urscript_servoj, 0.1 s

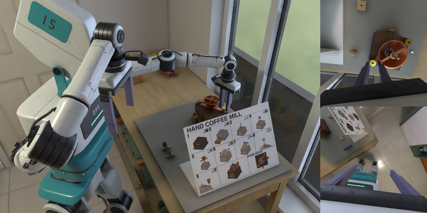R joints 132 24 -74 93 -45 115 -94, 295 -82 483, 0 0 -100, 0 -100 0, 128. L joints 93 42 -107 31 104 -84 -139, 582 521 125, 1 0 -100, -80 60 -1, 30. Torso joints 378. Base. Camera 615 -675 1001, -25 76 -60, 96 28 -4
servoj([2.3094, 0.4110, -1.2942, 1.6305, -0.7809, 2.0064, -1.6362]) # right
rq_move(0) # right
servoj([1.6265, 0.7403, -1.8721, 0.5373, 1.8205, -1.4639, -2.4312]) # left
rq_move(196) # left
set_torso([0.378])
set_base([0.000, 0.000, 0.0000])

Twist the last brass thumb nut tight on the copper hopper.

servoj([2.3101, 0.4126, -1.2935, 1.6323, -0.7796, 2.0068, -1.6353]) # right
servoj([1.6222, 0.7476, -1.8508, 0.5553, 1.8064, -1.4729, -1.9742]) # left
rq_move(195) # left
